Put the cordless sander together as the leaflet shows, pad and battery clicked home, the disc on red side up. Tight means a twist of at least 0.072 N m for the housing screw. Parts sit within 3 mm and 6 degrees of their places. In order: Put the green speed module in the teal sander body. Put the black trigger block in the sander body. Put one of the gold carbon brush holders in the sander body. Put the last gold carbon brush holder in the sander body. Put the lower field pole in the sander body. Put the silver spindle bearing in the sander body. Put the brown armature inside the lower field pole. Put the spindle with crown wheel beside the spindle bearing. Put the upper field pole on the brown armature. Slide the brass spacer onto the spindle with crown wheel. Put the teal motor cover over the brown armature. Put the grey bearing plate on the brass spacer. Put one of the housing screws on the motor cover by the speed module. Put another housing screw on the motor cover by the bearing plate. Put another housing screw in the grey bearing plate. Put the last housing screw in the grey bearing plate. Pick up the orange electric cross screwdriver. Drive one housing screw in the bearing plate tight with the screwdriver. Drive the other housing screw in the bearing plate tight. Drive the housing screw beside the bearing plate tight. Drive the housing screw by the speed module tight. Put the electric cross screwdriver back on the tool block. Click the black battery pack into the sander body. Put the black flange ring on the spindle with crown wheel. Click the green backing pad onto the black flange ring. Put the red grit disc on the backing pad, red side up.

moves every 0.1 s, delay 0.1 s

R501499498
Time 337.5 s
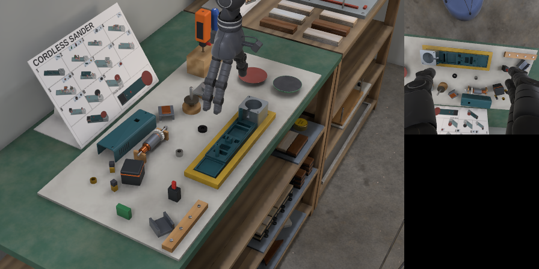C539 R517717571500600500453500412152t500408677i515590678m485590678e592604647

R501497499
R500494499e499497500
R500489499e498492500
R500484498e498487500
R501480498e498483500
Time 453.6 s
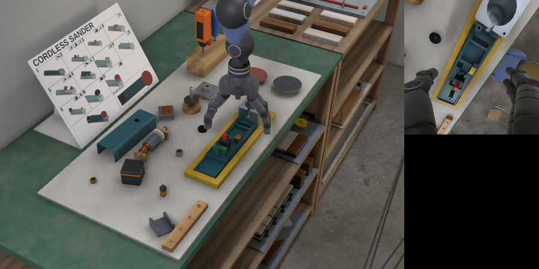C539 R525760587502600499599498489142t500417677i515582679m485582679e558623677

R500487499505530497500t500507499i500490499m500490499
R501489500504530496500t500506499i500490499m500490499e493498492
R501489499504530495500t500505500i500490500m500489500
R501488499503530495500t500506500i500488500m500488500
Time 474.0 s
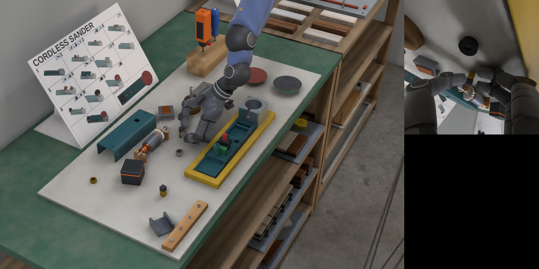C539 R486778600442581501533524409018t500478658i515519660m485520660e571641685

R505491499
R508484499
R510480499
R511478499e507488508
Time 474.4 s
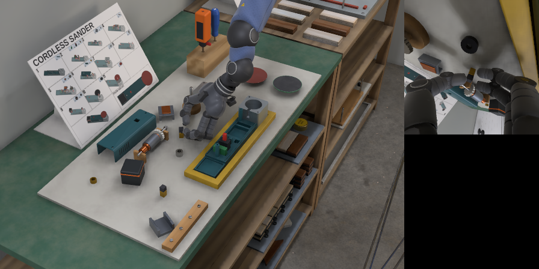C539 R488774600442581501533524409018t500478658i515519660m485520660e573639687

R510479499e506487508
R506486498e503492504
R503494498500500500500
hold
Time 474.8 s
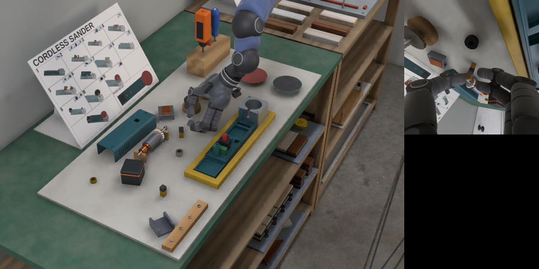C539 R491767600442581501533524409018t500478658i515519660m485520660e575635689

hold
R501489499
R501481499
R500484499
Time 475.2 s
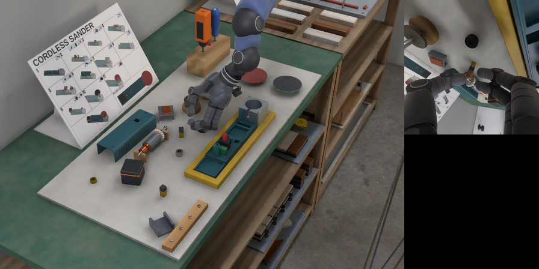C539 R491764600442581500533524409018t500478658i515519660m485520660e576633690

R500493499
hold
hold
Rt500498503i500503503m500503502
Rt500486512i500518514m500518513
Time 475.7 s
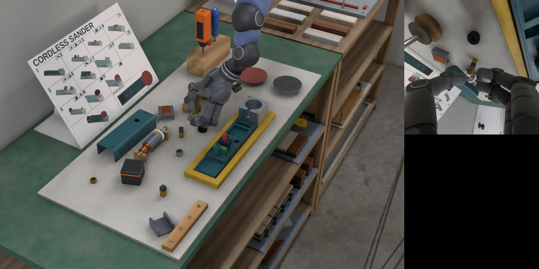C539 R491762600442581500533524409018t500478659i515519660m485520660e576632690

Rt500461520i500543520m500543520
Rt500439515i500557515m500557515
Ri500551504m500551504
Rt500471499
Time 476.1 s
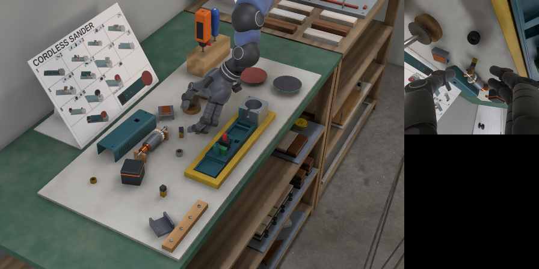C539 R491762600442581500533524409096t500441679i515559680m485559681e576632690

Rt500486497i500514497m500514497
Rt500493498
hold
R500499499500499498500t500508500i500491500m500491500
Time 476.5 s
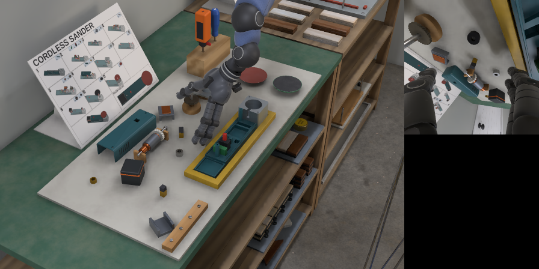C539 R491762600442581500533524409152t500409677i515590678m485590678e576632690

R497499499500498493500t500512500i500488500m500488500
R494500499500497487500t500511500i500489500m500489500e483486490
R493501500500496482500t500508499i500489499m500489499e475481482
R492500500501496478500t500506500i500489500m500489500
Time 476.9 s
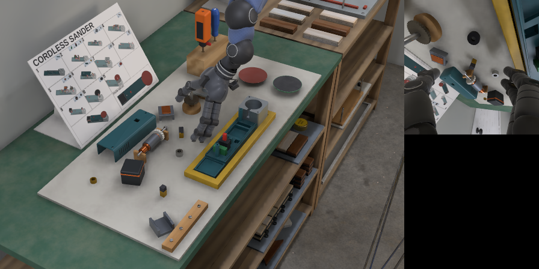C539 R489763600452588498539519410134t500421677i515577678m485578678e570627686

R493500500502496477500t500506500i500489500m500489500
R493500500502496476500t500506500i500488500m500488500
R493501501503496476500t500507499i500488500m500488500
R493501500503496480500t500508499i500488500m500488500
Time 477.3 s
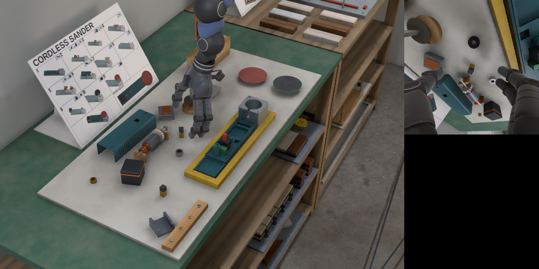C539 R487764601478598497547508412115t500428677i515565678m485565678e560623678

R495503499502497486500t500508500i500488500m500488500
R498503500502498492500t500509500i500488500m500488500
Rt500509500i500488500m500488500
Rt500510500i500488500m500488500
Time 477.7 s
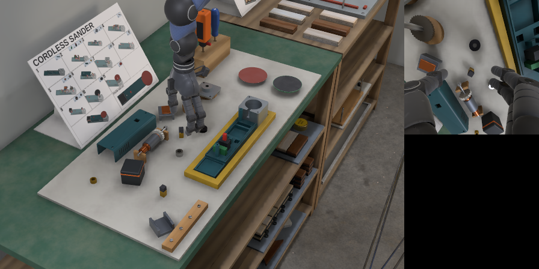C539 R486766601500600500552500415087t500439677i515548678m485549678e550622668

Rt500510500i500488500m500488500
Rt500510500i500488500m500488500
R500499498t500512500i500488500m500488500
Rt500512500i500488500m500488500
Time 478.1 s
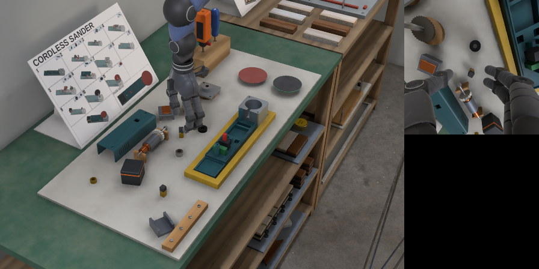C539 R486766601500600500552500415064t500450677i515536678m485536678e550622668

R500499498t500512500i500488500m500488500
Rt500512500i500495500m500495500
Rt500512500i500495500m500495500
Rt500512500
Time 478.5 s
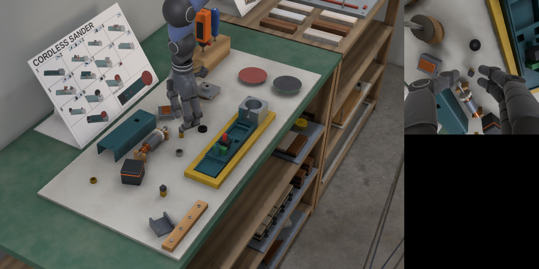C539 R485766601500600500552500415036t500464677i515523678m485523678e550622667

Rt500503499i500496499m500496499
Rt500513495i500488496m500488496
R501500499t500503499i500498499m500498499
R501505499t500513496i500492497m500492497
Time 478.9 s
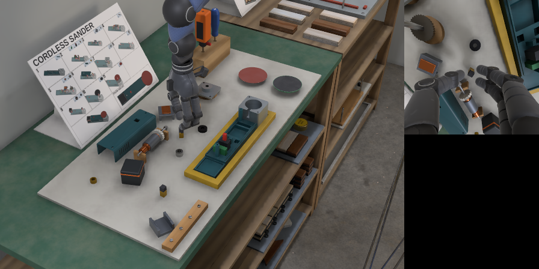C539 R485766601500600500552500415014t500478674i515515676m485515676e550622667

R501511499500501500500t500497503i500506502m500506502e497507496
R501513499t500501500i500500501m500500501
R500511499t500495503i500507502m500506502
R501507499500500500500i500504501
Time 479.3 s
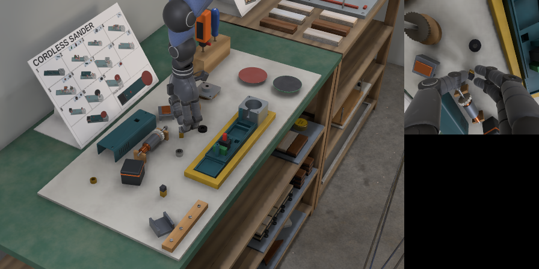C539 R485771601500600500552500414014t500480675i515516677m485517677e549625666

R501504499
hold
hold
hold
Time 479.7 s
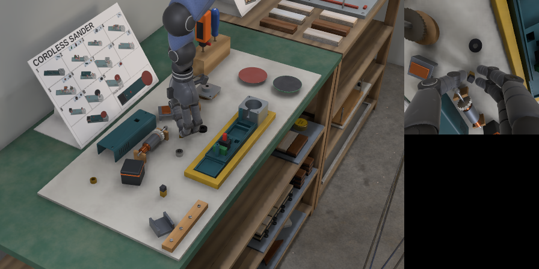C539 R485773601500600500552500414019t500478677i515520678m485520678e549626666

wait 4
Rt500508500m500493500
hold
R501498499
Rt500503500m500497500
Rt500504499m500495500
